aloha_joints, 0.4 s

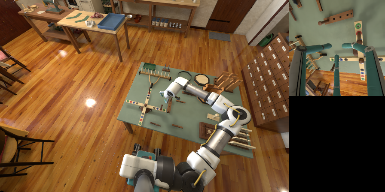R joints 109 37 -109 98 -92 67 111, 597 -79 1037, 34 8 -94, -63 76 -16, 36, tips 0 -24 199, 21 12 199, -21 12 199. Torso joints 399. Base. Camera 58 7 1909, 50 11 -86, 20 -98 0
[1.903, 0.649, -1.896, 1.718, -1.612, 1.170, 1.933, 0.20, 0.000, -0.024, 0.199, 0.021, 0.012, 0.199, -0.021, 0.012, 0.199, 0.399, 0.000, 0.000, 0.000]

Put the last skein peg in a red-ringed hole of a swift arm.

[1.858, 0.658, -1.924, 1.439, -1.566, 1.152, 1.800, 0.21, 0.000, -0.025, 0.199, 0.020, 0.012, 0.199, -0.021, 0.011, 0.199, 0.398, 0.000, 0.000, 0.000]
